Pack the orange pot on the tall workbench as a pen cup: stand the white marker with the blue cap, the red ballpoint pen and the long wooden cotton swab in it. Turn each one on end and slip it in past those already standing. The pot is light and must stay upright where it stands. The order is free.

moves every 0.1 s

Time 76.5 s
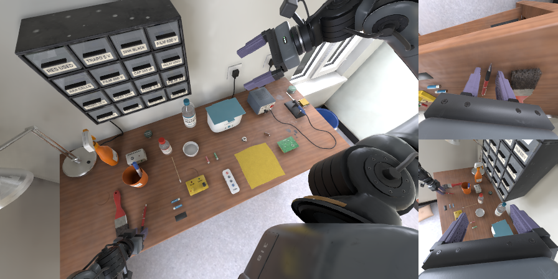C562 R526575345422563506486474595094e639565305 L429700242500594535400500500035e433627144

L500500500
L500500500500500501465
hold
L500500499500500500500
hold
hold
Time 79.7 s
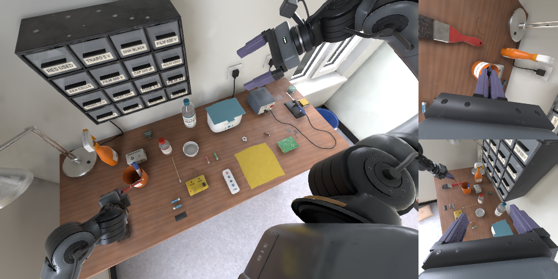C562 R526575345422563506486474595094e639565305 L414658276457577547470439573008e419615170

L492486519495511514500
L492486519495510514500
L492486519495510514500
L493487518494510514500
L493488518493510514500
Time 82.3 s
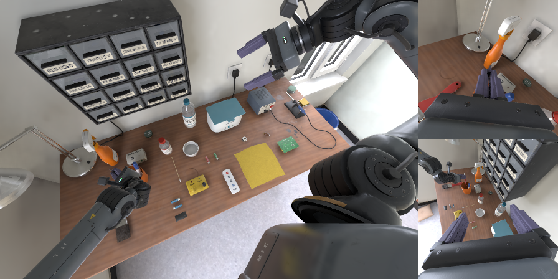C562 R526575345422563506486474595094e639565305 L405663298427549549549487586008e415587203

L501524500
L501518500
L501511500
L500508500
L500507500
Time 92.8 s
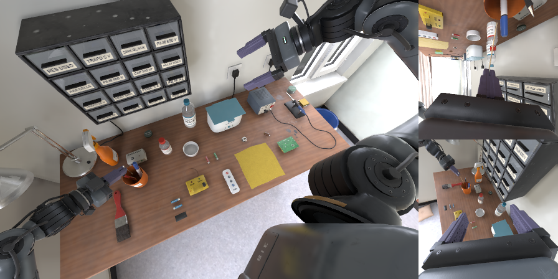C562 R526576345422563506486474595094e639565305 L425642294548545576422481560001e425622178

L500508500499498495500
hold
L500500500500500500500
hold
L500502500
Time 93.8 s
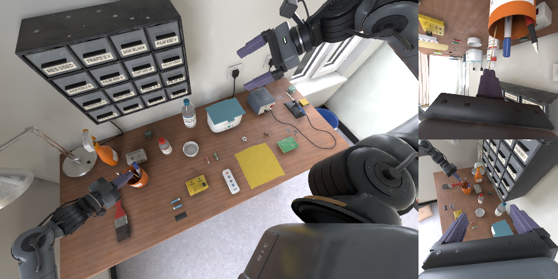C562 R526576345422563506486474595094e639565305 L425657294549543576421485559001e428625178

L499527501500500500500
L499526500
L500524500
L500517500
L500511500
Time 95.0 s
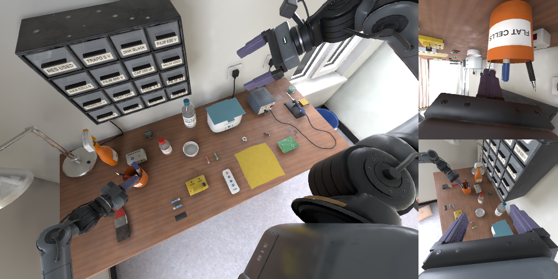C562 R526576345422563506486474595094e639565305 L425671294549543576421485559001e430626181

hold
hold
hold
hold
L499499499
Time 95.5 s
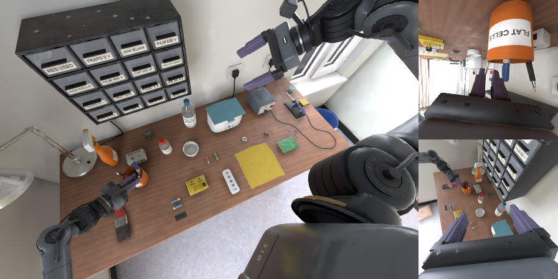C562 R526576345422563506486474595094e639565305 L425671294549543576421485559017e430626181

L495495493
L490490486
L487485480
L487481479
L487478480
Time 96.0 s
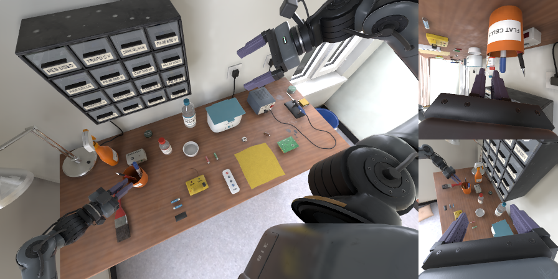C562 R526576345422563506486474595094e639565305 L419665287548543576421485559017e428625174

L488476481500500500540
L489474482500500500540
L490474483500501499540e488486483
L491476486500501499540e488485485
L492480489500500500540
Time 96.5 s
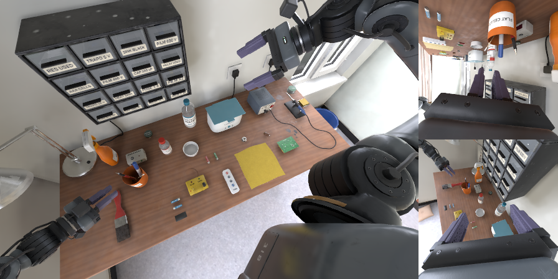C562 R526576345422563506486474595094e639565305 L413651277549543576421485559028e422619164

L497489494500500500540
L500497498500500500540
L500500501500500500537
hold
hold
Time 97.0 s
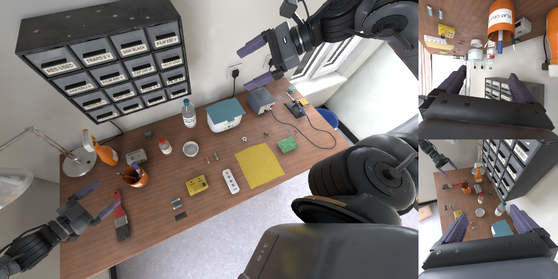C562 R526576345422563506486474595094e639565305 L412648276549543576421485559094e422618163

hold
hold
hold
hold
hold
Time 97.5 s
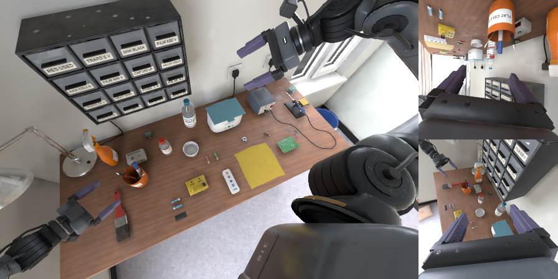C562 R526576345422563506486474595094e639565305 L412648276549543576421485559094e422618163

hold
hold
hold
hold
hold
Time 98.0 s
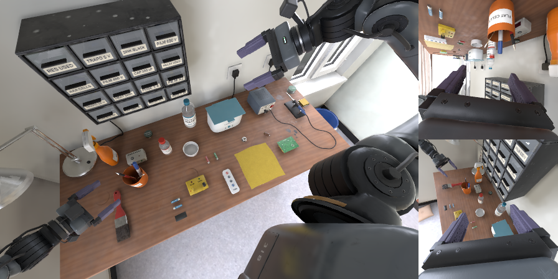C562 R526576345422563506486474595094e639565305 L412648276549543576421485559094e422618163

done
